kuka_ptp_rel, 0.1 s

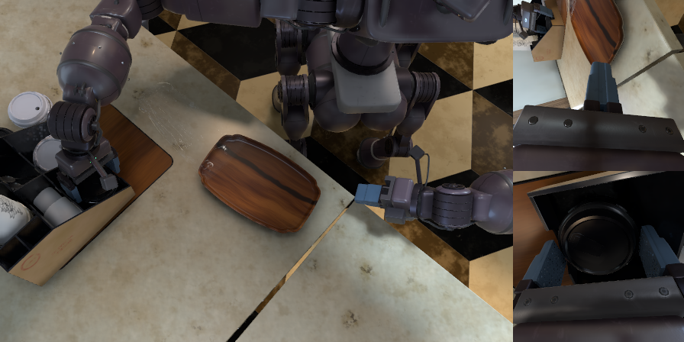R joints -9 72 56 94 -97 79 -60, 521 -721 822, 27 -3 -96, 70 -68 21, 92. L joints 106 41 -64 107 107 -43 52, 593 -157 860, -34 -82 -46, 16 44 -89, 0. Torso joints 50. Camera 901 -450 1760, -38 8 -92, 6 100 6

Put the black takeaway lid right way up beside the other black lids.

R: GRIP(94.0)
